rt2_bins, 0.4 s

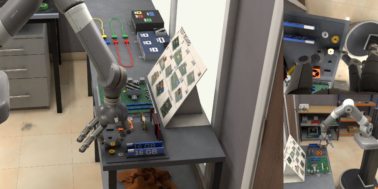R 524 -130 31, 0 0 -100, -100 0 0, 17, tips 0 -21 176, 30 117 163, 0 19 178, -30 118 163. Camera 272 -1519 1106, 21 83 -52, 97 -23 3

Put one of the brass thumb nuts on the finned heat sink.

0 130 132 144 128 128 128 251 128 128 128 128 127 129 128 128 128 128 127 129
